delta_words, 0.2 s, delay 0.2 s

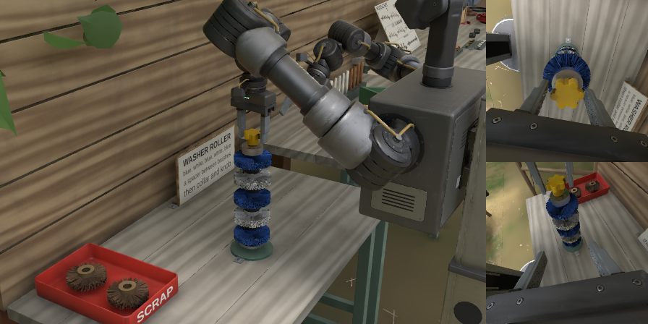R 146 566 1607, -48 65 -59, -78 0 63, 70. L 27 573 1461, 0 100 0, -78 0 62, 60. Camera 914, 0 41 91, 100 0 0

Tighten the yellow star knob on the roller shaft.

R right 0 tipaway 0 L right 0 ccw 44 close 40
